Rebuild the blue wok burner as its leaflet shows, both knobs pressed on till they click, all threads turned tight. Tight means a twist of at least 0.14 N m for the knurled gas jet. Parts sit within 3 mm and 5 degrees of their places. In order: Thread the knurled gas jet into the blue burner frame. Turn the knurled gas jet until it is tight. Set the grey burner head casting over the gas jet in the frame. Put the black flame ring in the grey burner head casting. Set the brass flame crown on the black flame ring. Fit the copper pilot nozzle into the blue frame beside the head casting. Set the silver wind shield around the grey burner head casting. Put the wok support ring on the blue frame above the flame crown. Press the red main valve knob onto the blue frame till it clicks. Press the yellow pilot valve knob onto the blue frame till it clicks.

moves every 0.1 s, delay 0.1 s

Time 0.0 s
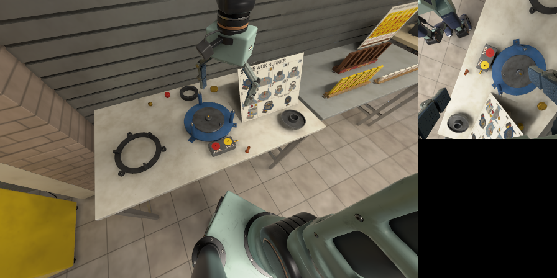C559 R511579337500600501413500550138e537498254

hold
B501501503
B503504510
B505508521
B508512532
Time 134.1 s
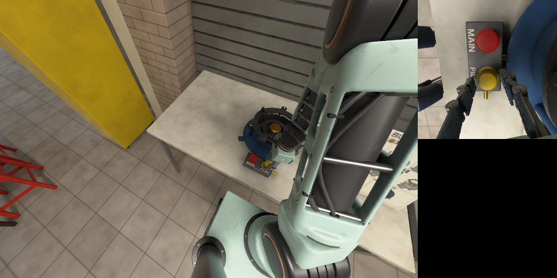C559 R568659312500600501526499597048e538510287

R500482500
R500470500
R500461501
R500456501
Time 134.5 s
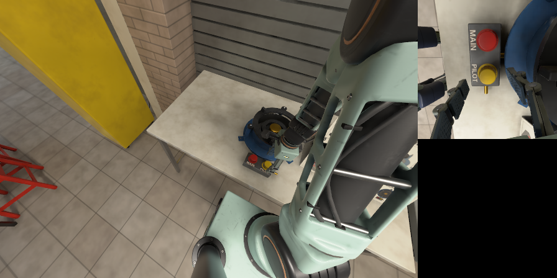C559 R568650312500600501526499597075e537506279

R500456501
R500461500
R500472500
R500487500
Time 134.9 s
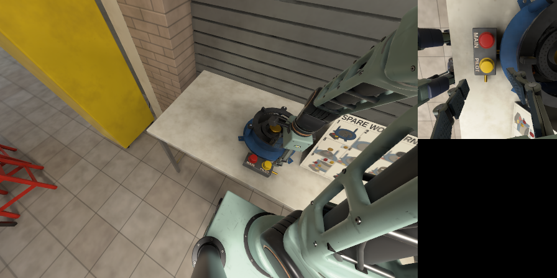C559 R568632312500600501526499597075e538499259

hold
R500500501
hold
hold
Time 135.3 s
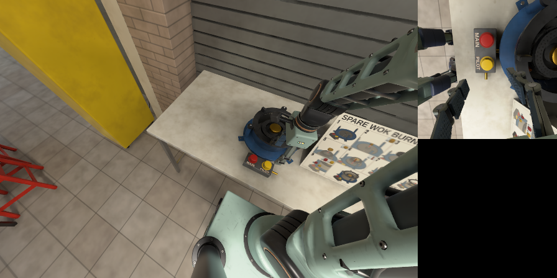C559 R568629312500600501526499597075e539498255

hold
hold
hold
hold
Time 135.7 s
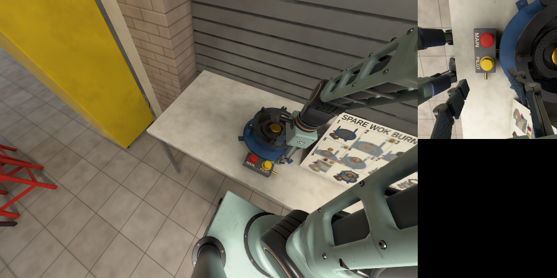C559 R568629312500600501526499597075e539498256

hold
hold
hold
hold
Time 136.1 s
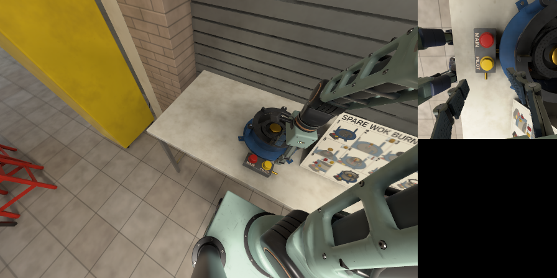C559 R568629312500600501526499597075e539498256

done
